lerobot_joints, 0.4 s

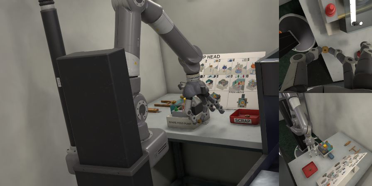R joints 6 11 -11 128 -9 48 -2, 443 -115 68, 0 0 -100, 86 -51 0, 18, tips 0 -23 175, 30 113 167, 0 19 178, -30 113 166. Torso joints 655. Camera -987 -661 597, 84 48 -24, 46 -87 -16
{"j1.pos": 6.0, "j2.pos": 10.6, "j3.pos": -11.5, "j4.pos": 128.2, "j5.pos": -9.4, "j6.pos": 48.0, "j7.pos": -2.0, "grip.pos": 12, "thumb_x.pos": 0.0, "thumb_y.pos": -22.8, "thumb_z.pos": 175.2, "index_x.pos": 30.3, "index_y.pos": 112.6, "index_z.pos": 166.7, "middle_x.pos": 0.0, "middle_y.pos": 18.5, "middle_z.pos": 177.5, "ring_x.pos": -30.3, "ring_y.pos": 112.6, "ring_z.pos": 166.3, "t1.pos": 654.6}

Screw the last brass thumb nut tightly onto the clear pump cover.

{"j1.pos": 6.7, "j2.pos": 5.1, "j3.pos": -9.0, "j4.pos": 121.9, "j5.pos": -15.7, "j6.pos": 62.4, "j7.pos": -31.2, "grip.pos": 2, "thumb_x.pos": 0.0, "thumb_y.pos": -14.8, "thumb_z.pos": 172.3, "index_x.pos": 30.3, "index_y.pos": 102.1, "index_z.pos": 173.5, "middle_x.pos": 0.0, "middle_y.pos": 5.8, "middle_z.pos": 172.4, "ring_x.pos": -30.3, "ring_y.pos": 99.7, "ring_z.pos": 174.2, "t1.pos": 654.6}
